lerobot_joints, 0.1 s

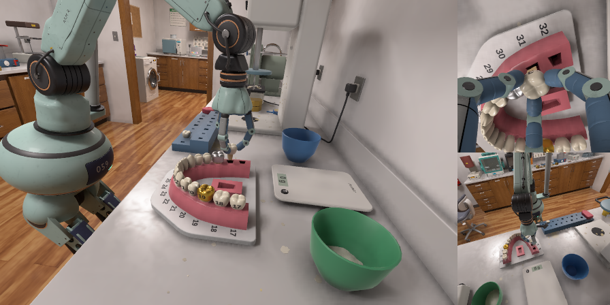R joints 15 25 88 4 56 31, 516 -133 93, 4 1 -100, 67 -75 2, 25, tips 0 -20 146, 18 10 146, -17 11 146. Torso joints 244. Base. Camera 557 -659 326, -8 90 -43, 99 12 7
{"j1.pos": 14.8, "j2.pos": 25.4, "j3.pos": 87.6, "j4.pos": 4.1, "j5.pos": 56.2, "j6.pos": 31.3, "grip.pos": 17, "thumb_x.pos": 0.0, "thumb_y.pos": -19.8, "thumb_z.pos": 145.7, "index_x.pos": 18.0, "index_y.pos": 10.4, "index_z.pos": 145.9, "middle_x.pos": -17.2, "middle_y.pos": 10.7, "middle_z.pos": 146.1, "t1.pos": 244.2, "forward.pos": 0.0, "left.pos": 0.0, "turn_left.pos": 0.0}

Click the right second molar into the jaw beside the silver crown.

{"j1.pos": 14.9, "j2.pos": 25.8, "j3.pos": 87.8, "j4.pos": 4.2, "j5.pos": 55.6, "j6.pos": 31.2, "grip.pos": 7, "thumb_x.pos": 0.0, "thumb_y.pos": 3.6, "thumb_z.pos": 132.7, "index_x.pos": -11.8, "index_y.pos": -4.9, "index_z.pos": 125.9, "middle_x.pos": 12.1, "middle_y.pos": -8.1, "middle_z.pos": 125.1, "t1.pos": 244.2, "forward.pos": 0.0, "left.pos": 0.0, "turn_left.pos": 0.0}
